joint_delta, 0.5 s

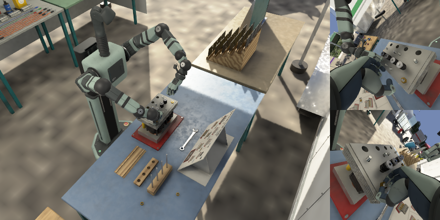R joints 126 17 18 80 -21 -57 -89, 522 -118 195, 0 0 -100, -27 96 0, 5, tips 15 26 90, 15 51 91, 5 37 60, -8 34 53. L joints 132 18 35 79 0 -61 -89, 522 70 281, 0 0 -100, 21 98 0, 15, tips 14 -20 91, 14 -58 91, 5 -37 63, -8 -34 55. Torso joints 722. Base. Camera 1148 -946 1428, -38 56 -74, 84 55 -1

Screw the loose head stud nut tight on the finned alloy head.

R579544504661611741647495t501516491i503484490m500500496r500500497 L499499500499500501500499t499500499i500500501m500500500r500500499 B500500500
